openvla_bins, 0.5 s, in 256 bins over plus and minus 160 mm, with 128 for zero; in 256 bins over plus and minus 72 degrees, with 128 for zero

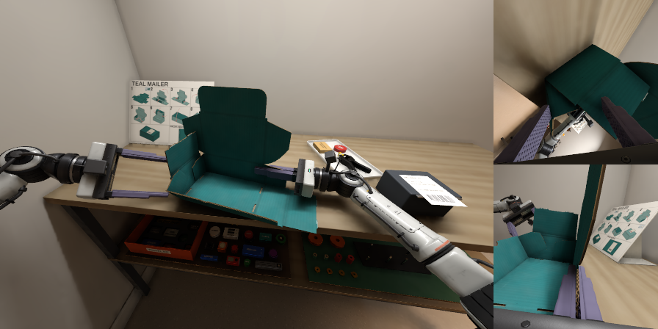R 40 15 534, -95 -15 29, 33 -52 79, 2. L -222 34 453, 90 13 43, -1 -95 30, 86. Base. Head 10 34. Camera 366, 0 -83 -55

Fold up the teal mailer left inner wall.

128 128 128 128 128 128 0 145 120 139 129 118 132 181 128 128 128 128 128
